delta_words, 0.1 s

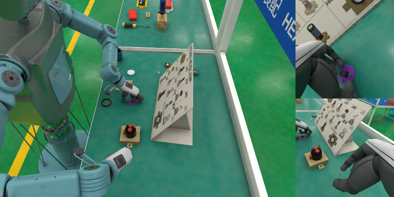R -98 721 367, -25 88 41, 85 0 53, 12, tips 16 28 124, 15 66 125, 6 43 74. L -69 908 782, 0 100 0, -100 0 3, 22, tips 17 -21 107, 17 -71 108, 6 -44 67. Base. Camera 904, 1 75 67, 100 -1 0

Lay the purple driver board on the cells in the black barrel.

R close 1t500500500i500500500m500501500 L right 1 up 5 close 15t500497499i501504499m500500498 B500500500
